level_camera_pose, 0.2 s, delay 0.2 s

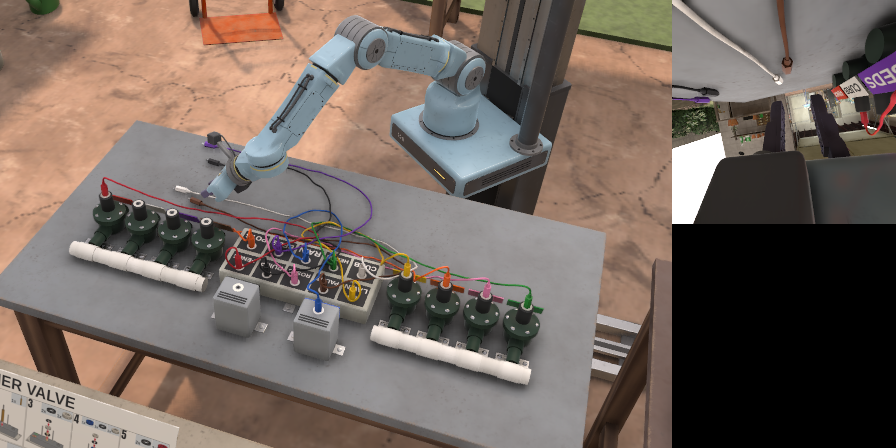R -249 1201 1366, -69 68 25, -36 -3 -93, 27. Base. Camera 1268, 2 69 72, 100 -3 0
R438800591431568525464497407027 B500500500

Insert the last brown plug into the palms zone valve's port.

R437803592429566526466500406027
